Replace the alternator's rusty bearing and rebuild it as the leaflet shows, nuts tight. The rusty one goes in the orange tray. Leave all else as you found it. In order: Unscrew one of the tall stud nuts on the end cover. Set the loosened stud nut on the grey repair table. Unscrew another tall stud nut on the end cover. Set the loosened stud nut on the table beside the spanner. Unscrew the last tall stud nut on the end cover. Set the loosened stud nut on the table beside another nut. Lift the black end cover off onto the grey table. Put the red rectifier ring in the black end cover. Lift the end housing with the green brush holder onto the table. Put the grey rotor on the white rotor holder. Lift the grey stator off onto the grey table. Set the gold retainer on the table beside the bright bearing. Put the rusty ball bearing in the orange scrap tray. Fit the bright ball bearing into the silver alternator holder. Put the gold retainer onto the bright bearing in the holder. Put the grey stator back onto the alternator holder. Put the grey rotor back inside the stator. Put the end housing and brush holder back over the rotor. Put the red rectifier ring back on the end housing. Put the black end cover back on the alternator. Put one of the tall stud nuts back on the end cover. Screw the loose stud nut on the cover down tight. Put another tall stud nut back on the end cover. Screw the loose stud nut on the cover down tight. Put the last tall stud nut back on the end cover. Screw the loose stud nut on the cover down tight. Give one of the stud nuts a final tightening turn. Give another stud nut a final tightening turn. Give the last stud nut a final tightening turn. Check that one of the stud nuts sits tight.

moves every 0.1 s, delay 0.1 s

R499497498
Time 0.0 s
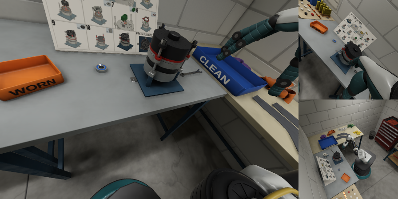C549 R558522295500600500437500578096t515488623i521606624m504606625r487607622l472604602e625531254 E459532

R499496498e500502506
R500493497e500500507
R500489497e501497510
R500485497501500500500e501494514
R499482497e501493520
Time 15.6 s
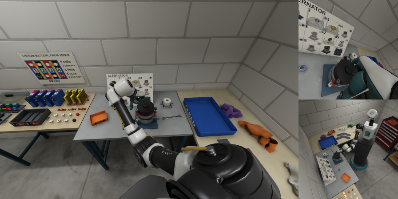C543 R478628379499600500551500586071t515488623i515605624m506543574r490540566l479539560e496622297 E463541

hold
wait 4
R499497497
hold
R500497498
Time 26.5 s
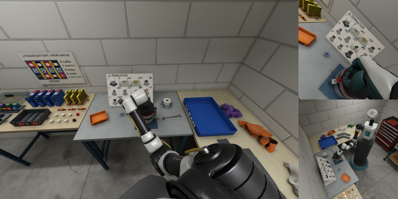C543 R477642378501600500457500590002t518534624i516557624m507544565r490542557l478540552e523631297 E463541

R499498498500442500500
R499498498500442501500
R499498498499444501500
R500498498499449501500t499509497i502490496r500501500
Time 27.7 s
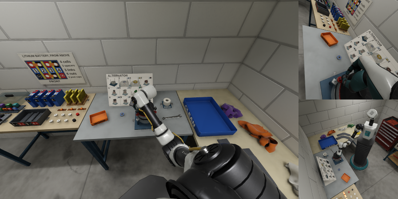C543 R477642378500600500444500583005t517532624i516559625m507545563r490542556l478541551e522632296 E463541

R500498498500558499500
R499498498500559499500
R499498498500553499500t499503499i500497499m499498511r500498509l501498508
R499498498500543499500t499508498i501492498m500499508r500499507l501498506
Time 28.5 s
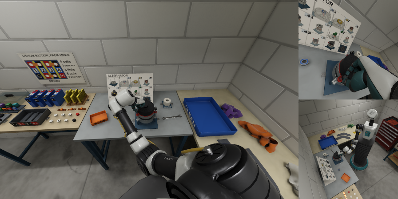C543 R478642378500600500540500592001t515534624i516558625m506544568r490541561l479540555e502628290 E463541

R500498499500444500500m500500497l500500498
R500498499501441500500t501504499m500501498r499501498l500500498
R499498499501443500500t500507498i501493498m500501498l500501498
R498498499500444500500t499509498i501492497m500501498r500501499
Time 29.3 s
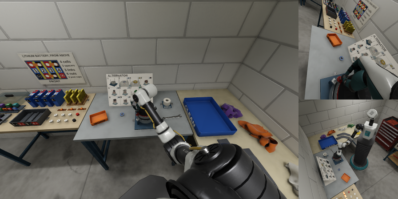C543 R477642378501600500410501544002t516535623i516558625m507545564r490542556l478541551e534625308 E463541

R499498498500458501500t500508498i501492497
R499498499500493501500t500502500i500498500
R500498499499527500500t500499500i500502500m500500501
R500498498500549500500i500502500r500499500
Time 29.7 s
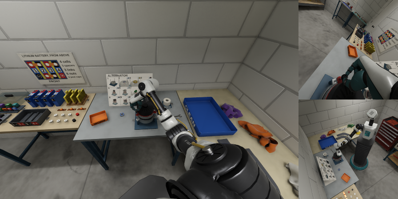C543 R477642378501600501400501510003t516533624i516558625m507545563r490543556l478541551e535622310 E463541

R500498498500556501500
R500498499501558501500
R500498499501557500500
R500499499500557500500
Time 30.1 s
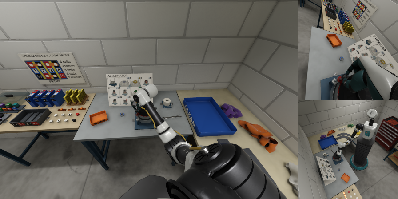C543 R477641378500600500434500575005t516532624i516560625m507545564r490542556l478541551e525631298 E463541

R500498499500557500500
R500498499500559499500
R500498498500559499500
R499498498501550499500t501501500
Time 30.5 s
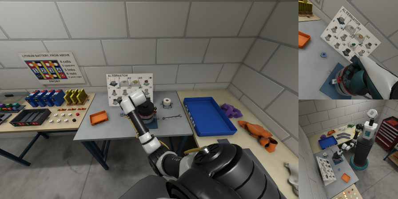C543 R478642378499600500509500600005t516532624i516560625m507545564r490542556l478541551e506630290 E463541

R499498498501537499500
R500498499500522499500t501502499
hold
hold
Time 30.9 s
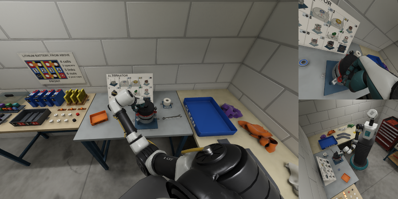C543 R478642378500600500551500586005t516533624i516560625m507545564r490542556l478541551e499626292 E463541

hold
Rt499497501i500498501m500498510r500498510l501498508
hold
R499498498500499500500i500497500
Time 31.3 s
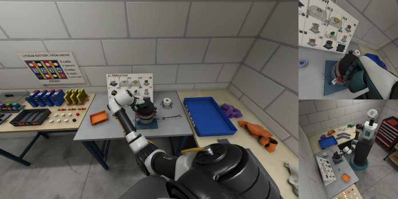C543 R478641378500600500551500586005t516531624i516559626m507543572r490540564l479539557e499626292 E463541

R499498498500497500500i500494500
R499498498500489500500t499504499i500495498
R500498499500479500500t500509498i502490497m500501498r500501498l500500499
R500499498500463500500t501514496i503486494m500500497r500500497l500500497
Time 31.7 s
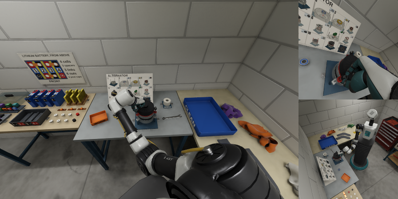C543 R478641378500600500538500592003t515532624i516557626m507543573r490540566l479539559e501628291 E463541

R499498498500449500500m500500497l501500497
R499498499500443500500t501512496i502485494m500500497r500500497
R499498499500442500500t501511497m500500497r500500497l501501498
R499498498500443500500m500500497r500500497l500500498
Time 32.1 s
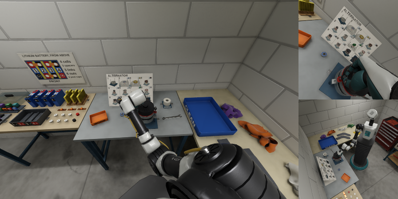C543 R477641378501600500466500594001t515534624i516557625m507544569r490540562l479540556e517632294 E463541

R499498498500443501500m500500497r500500497l500500498
R499498498500443501500m500500497r500500497l500500498
R499498498500442501500
R499498498499444500500m500500497r500501498l500501498
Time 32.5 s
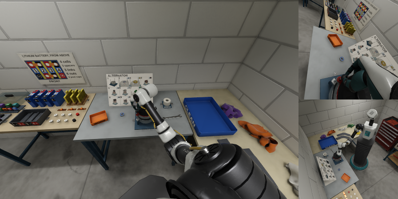C543 R477641378501600501409500541002t515533624i516557625m507544566r491540559l479540553e534626306 E463541

R500498498499450500500t501510497i502488496
R500498498499479501500t501504499i501495499m500500499l501500500
R501498499500515501500t500499500i500501500m500500502r500499501l500499501
R501498498500543500500t500497500i500503500
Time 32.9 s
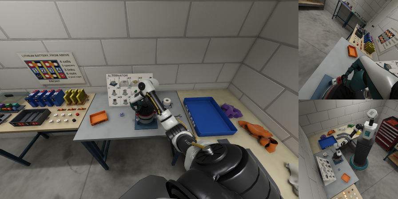C543 R477641378500600500401500511003t515533624i516557626m507544565r491541558l479540552e535621311 E463541

R501498498500554500500
R500498499501558501500
R500499499501556500500t500501500
R500499499500556500500t500502500
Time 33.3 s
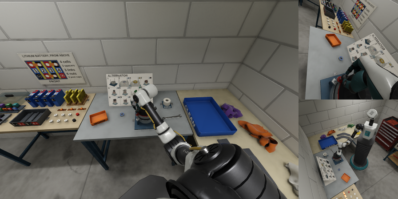C543 R477641378500600500436500577007t515530624i516560626m507544566r491540559l479540553e527630299 E463541

R500498499500556499500i499499499
R500498499500557499500
R499499498500559499500
R499498498500553499500t500503500i500501500m499500508r499501508l500499507
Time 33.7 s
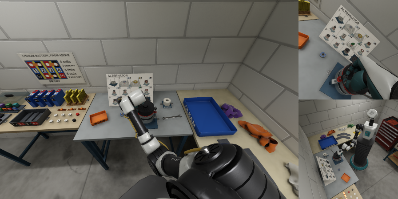C543 R478641378499600500510500599005t515532624i516560625m507544566r491540559l479540553e507630291 E463541

R499498498500543499500t500501500i500499500
R499498499500522499500t501506498i501493498m500500505r500501504l500500504
R500498499500499499500t502511496i502488496m500500497r500500497l501501498
R500498499500475499500t501512496i502488496m500500497r500500497
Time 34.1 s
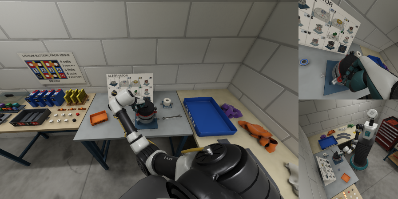C543 R478641378500600500544500590002t515534623i516558625m506544572r490540564l478539558e501627291 E463541

R500498499500456500500m500500497r500500497
R499498499500445500500t501512497m500500497r500500497l501501498
R499498499501442500500l501500498
R499498499501443500500m500500497r500500497l500500498
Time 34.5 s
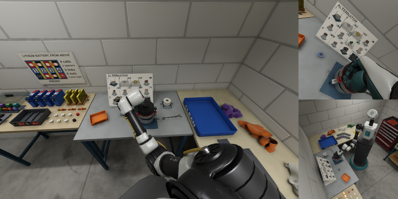C543 R477641378501600500477500597001t515534624i516557625m506544568r490540561l479540555e515632293 E463541

R499498499500444500500t501512496m500500497r500501497l500500498
R499498499499444500500
R499498498499442500500m500500497r500501498l500501498
R499498498499442501500
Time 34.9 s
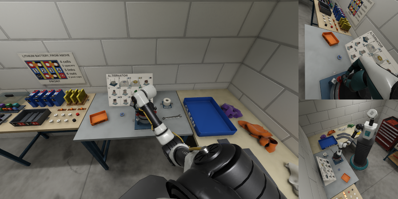C543 R477641378502600501415501552001t515535624i516558625m507544565r490541558l479540553e532627304 E463541

R499498498499445501500
R499498498499458501500t500507498i501493498m500501499
R499498499500493501500t500502500i500498500m500500501
R500498499500527501500t500499500i500502500l500500501
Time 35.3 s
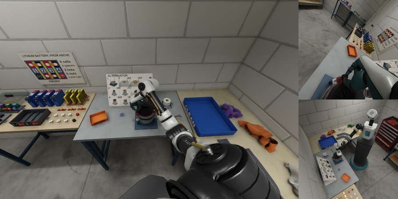C543 R477641378501600500400501504002t515534624i516558625m507544564r490541557l479541552e534620313 E463541

R500498498500549500500t500499500
R500498498500556500500
R500498499500557500500
R500499499501556500500
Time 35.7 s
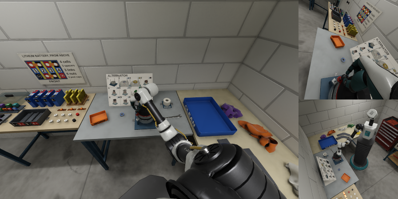C543 R477641378500600500427500568005t515532624i516561625m507544565r490541557l478541553e529629301 E463541

R500499499501557500500
R500499498500558500500
R500498498500558499500
R500498498500559499500t500504501i500498501m500500510r500499509l501498507
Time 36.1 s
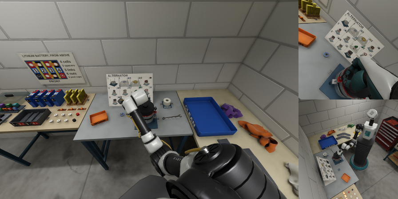C543 R478641378499600500498500600005t515532624i516560625m507544565r490541557l478541553e510631291 E463541

R499498498500550499500i499502500
R499498499501536499500t501502499i500499499m499500507
R500498499500513499500t502507497i501493497m499500500r499500500l500501500
R500498499500490499500t502512495i502488496m500500497r500500497l501500497
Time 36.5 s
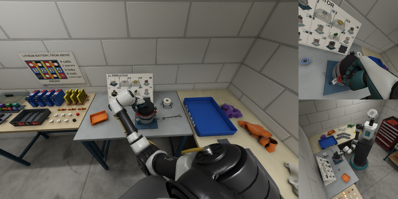C543 R478641378500600500546500589003t515534624i516559624m506544574r490540565l479539559e500627291 E463541

R500498499500466499500t501511496i501491497m500500497l501500497
R500498499500450500500m500500497r500500497l501500497
R500498499500443500500i501491498m500500497r500500497
R499498499500443500500t501512496i502490497m500500497l500500498
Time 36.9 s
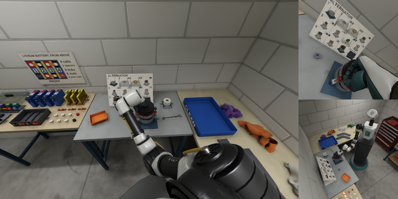C543 R478641378500600500489500599001t516535624i516558624m506544570r490540561l479539556e512631292 E463541

R499498499500443500500m500500497r500500497l500500498
R499498499500444500500t500513496i502489496m500500497l500500498
R498498499500443500500m500500497r500501497l500501498
R498498498499441501500
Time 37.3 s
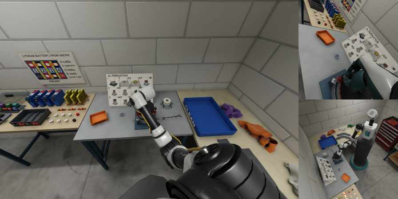C543 R477641378501600501422501562001t515534624i516558625m506544566r491540558l479540553e530629302 E463541

R499498498499443501500t501513496m500500497l500501499
R499498499499446501500t502512496
R499497499500471501500t501506498i501495498m500500499
R499498499500508501500t500499500i500501500m500500502
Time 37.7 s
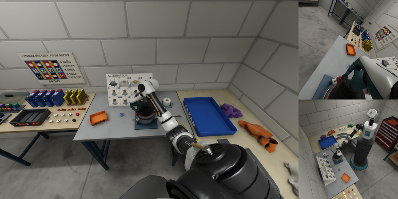C543 R477641378500600501400500501002t515534624i516558624m506544564r491541557l479540552e533620313 E463541

R500498498500539500500t500499500i500502500m500500502
R501498498500553500500
R500498498500557500500
R500498499500557500500
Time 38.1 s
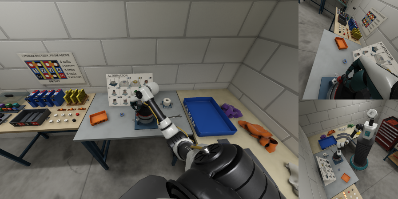C543 R477641378500600500420500559005t515533624i516561625m506544566r491541557l479540552e531628303 E463541

R500498499500557500500
R500499499501557500500
R500499499501558499500
R500499498500559499500
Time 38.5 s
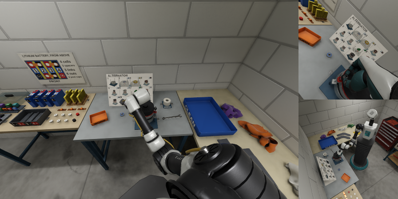C543 R477641378499600500486500599004t515533624i516560625m506544566r491541557l479540552e513632292 E463541

R500498498500555499500
R499498498500545499500t500500499
R499498498500532499500i500499500
R500498499500516499500
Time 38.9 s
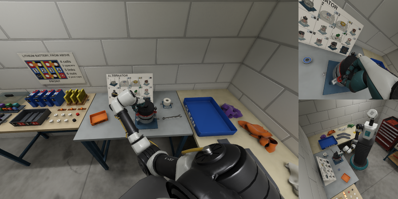C543 R478641378500600500548500588005t515532623i516560625m506544566r491541557l479540552e500627291 E463541

Rt501498501i499503501m500499506r500499505l500499504
R500498498t501503500i500498499m500499508r499499508l500499507
Rt500499501i499502500m500500504r500500506l500499505
Rm500500502r500500502
